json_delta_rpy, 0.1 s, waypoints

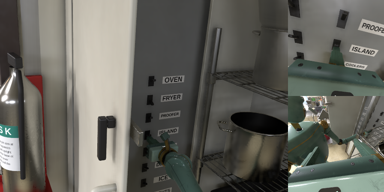R 332 -90 1771, -37 84 -39, 87 47 18, 110. L 591 603 1426, 71 71 1, 71 -71 -1, 0. Camera -428 331 1957, 91 28 -32, 31 -95 7

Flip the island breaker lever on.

{"right": {"position": {"x": 0.2, "y": -0.3, "z": 0.0}}, "left": {"position": {"x": -2.5, "y": -3.5, "z": -1.7}, "rotation": {"roll": 0.3, "pitch": 0.1, "yaw": -0.1}}}
